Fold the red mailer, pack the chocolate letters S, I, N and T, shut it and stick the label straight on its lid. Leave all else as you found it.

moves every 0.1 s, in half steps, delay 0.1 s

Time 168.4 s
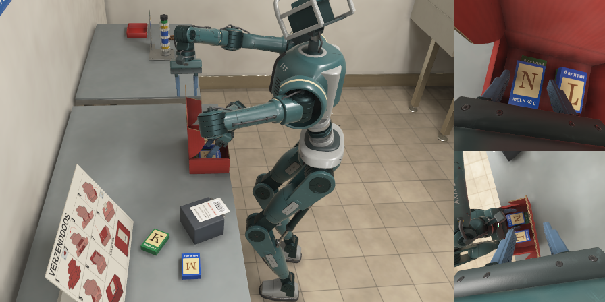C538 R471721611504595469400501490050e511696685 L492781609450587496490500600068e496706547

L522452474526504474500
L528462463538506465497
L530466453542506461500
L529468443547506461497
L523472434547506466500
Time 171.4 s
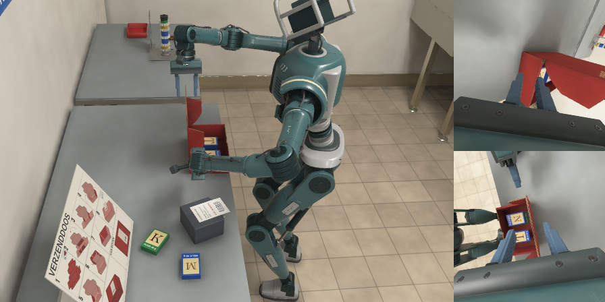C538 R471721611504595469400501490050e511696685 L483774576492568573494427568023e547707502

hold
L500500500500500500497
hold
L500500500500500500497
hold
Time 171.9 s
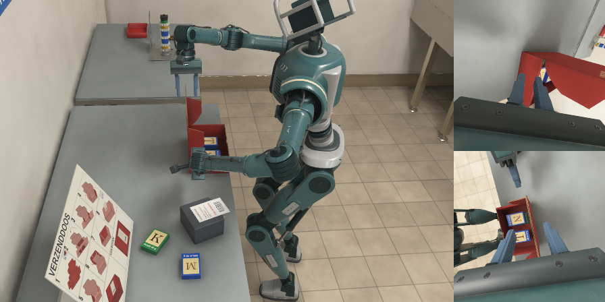C538 R471721611504595469400501490050e511696685 L483774576492568573494427568014e547707502

L500500500500500500497
hold
L500500500500500500497
hold
L500500500500500500497
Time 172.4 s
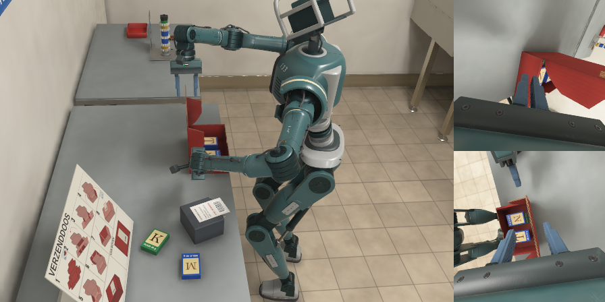C538 R471721611504595469400501490050e511696685 L483774576492568573494427568006e547707502

hold
R499506498500500500494 L494504502
R498516494 L484510509
R495532489501500497500 L466522518
R493548483500502496494 L445534529500502500500
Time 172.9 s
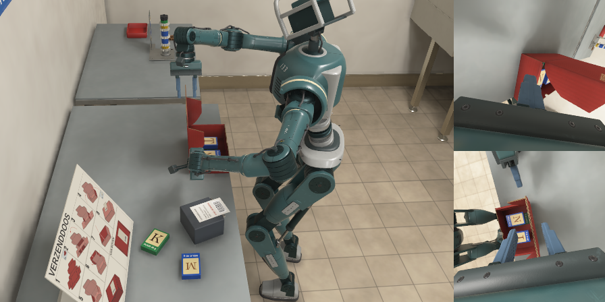C538 R471723610504595469400501490044e511697685 L481775577492568573494426568000e545707503

R492552481500502494500 L442538537
R494542485500502496494 L452536541
R496524491 L470532549500500500500
R500508496500500500494 L486530560
L495528561
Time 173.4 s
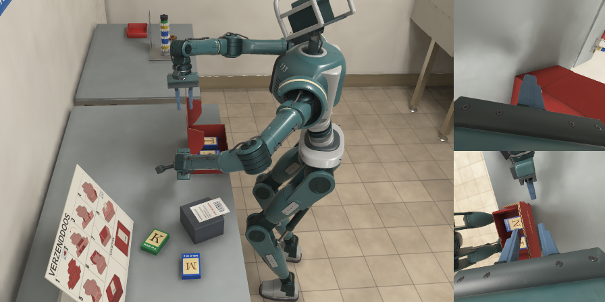C538 R470733606507595469400505491028e511702680 L469784588493568573494426567000e528709511

R500500500500500500494 L500522548
R500500500 L507512527
R500500500500500500494 L513504512
L513500505
R500500500500500500495 L507500501
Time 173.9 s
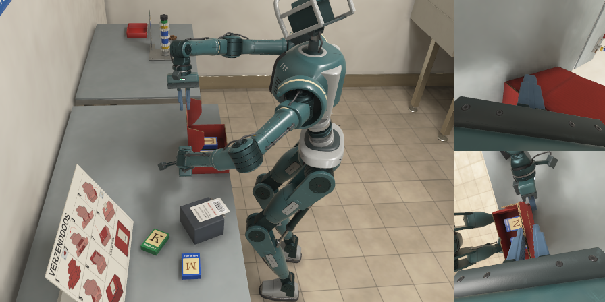C538 R470733606507595469400505491014e511702680 L471788597493568573494427568000e522711515

R502502499499500507500e498496516
R504504500499500520497
R510506503498500538500
R512508504496502554497
R515512505496502564500
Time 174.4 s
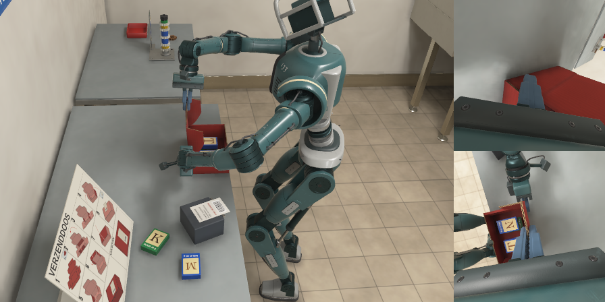C538 R471733606489594468401486491003e511702687 L471788597493568573494426568000e522711515

R515518505495502573500
R513524505497500581504
R513528505495500584500
R510532504495500582500
R506534504495500578500e503536501
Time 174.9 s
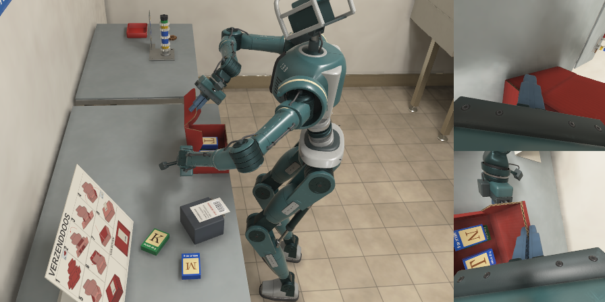C538 R476735607431562463435424495002e512705703 L471788597493568573494426568000e522711515

R501536502494500576500e502540488 Le505506496
R496536502496502575500e501550480
R498536501495502573500e502558469
R498532501496502558500
R498526501498502538512
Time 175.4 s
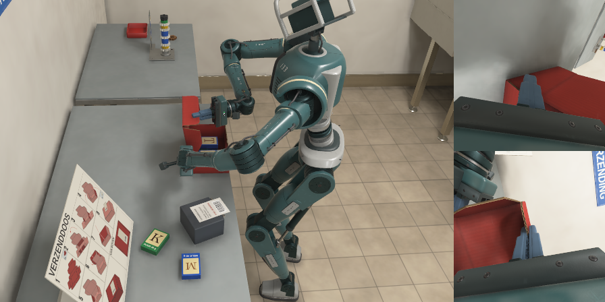C538 R477742607408498461502400501002e512717700 L471788597493568573494427568000e523712514

R498518501501502517500
hold
hold
R498502501501502497506
R510498503
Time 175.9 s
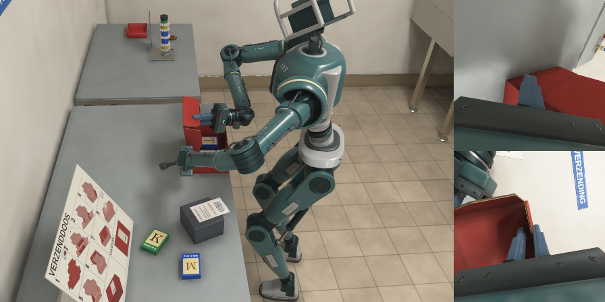C538 R477744607409486461515401502019e513722697 L471788597493568573494427568000e523712514

R528494504500500500512
R549488504501500497500
R562482505501500493525e500498494
R553476502502500478500e497486499
R534474499504500462500
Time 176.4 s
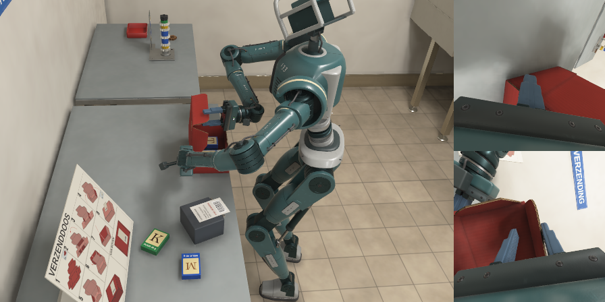C538 R488741608408490461510401501047e513722697 L471788597493568573494427568000e523712514

R525468498505502444500
R524462496505500433500
R524460496506500426500
R522462495506500426500e495476493
R508468494507500432500e494476492
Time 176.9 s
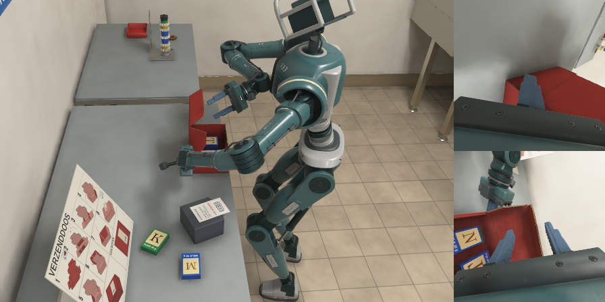C538 R494732607417542462456410496055e512718699 L471788597493568573494427568000e523712514

R491476493505500439500
R460482493505500439500
R435486490505500438500
R424488488503500438500
R425488490502500441500
